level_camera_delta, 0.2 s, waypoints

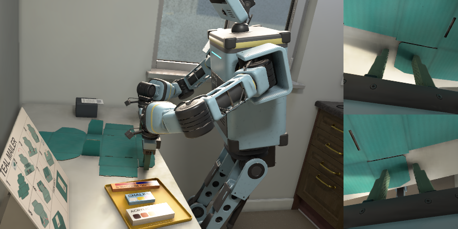R -67 621 1592, 1 100 -8, -14 8 99, 46. L -20 621 1242, -1 100 7, -13 -7 99, 46. Base. Camera 636, 4 31 95, 99 -13 0

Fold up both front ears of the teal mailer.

R500502484499500500501 L498502522501500500501 B500500500
